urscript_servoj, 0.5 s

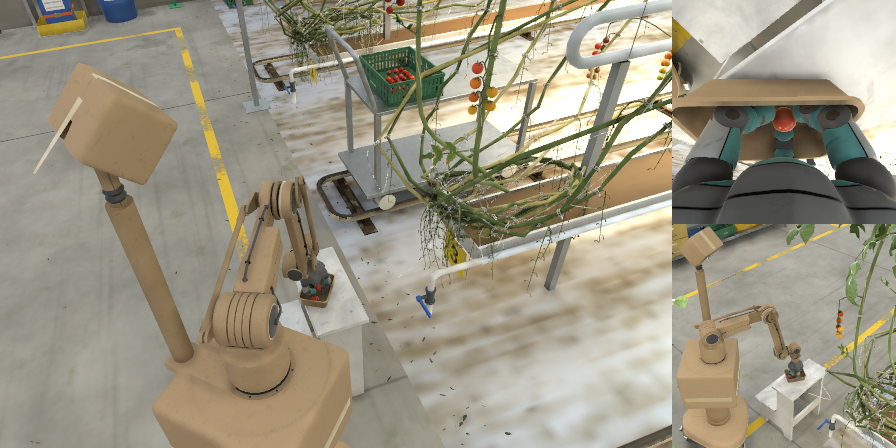R joints -19 82 166 -8 88 35, 561 150 529, 8 -11 -99, 96 -27 11, 23, tips 0 -22 118, 19 11 119, -19 11 118. Torso joints 25. Camera -491 -525 1874, 67 37 -65, 44 -90 -6
servoj([-0.3278, 1.4308, 2.8977, -0.1340, 1.5305, 0.6057])
rq_move(211)
set_thumb([0.000, -0.022, 0.118])
set_index([0.019, 0.011, 0.119])
set_middle([-0.019, 0.011, 0.118])
set_torso([0.025])

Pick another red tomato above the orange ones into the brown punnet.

servoj([-0.3272, 1.3736, 2.8900, -0.1339, 1.5305, 0.6051])
rq_move(208)
set_thumb([0.000, -0.023, 0.118])
set_index([0.020, 0.011, 0.119])
set_middle([-0.020, 0.011, 0.118])
